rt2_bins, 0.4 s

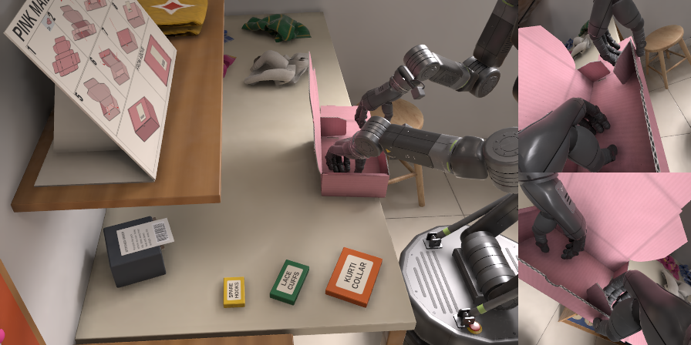R 407 -84 854, -3 1 -100, 99 -14 -3, 27, tips 14 25 125, 21 68 126, 4 65 126, -12 65 122, -27 67 109. L 497 49 817, 0 1 -100, -31 95 1, 28, tips 16 -24 124, 21 -66 124, 4 -67 124, -13 -70 122, -27 -71 109. Base. Camera 784 1086 1750, -4 -75 -66, -100 7 -2

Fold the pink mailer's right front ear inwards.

0 127 134 128 127 131 129 233 128 133 127 128 125 127 128 132 128 128 128 128 128 128 128 128 128 128 128 128 128 220 128 129 128 128 127 129 128 128 128 128 128 128 128 128 128 128 128 128
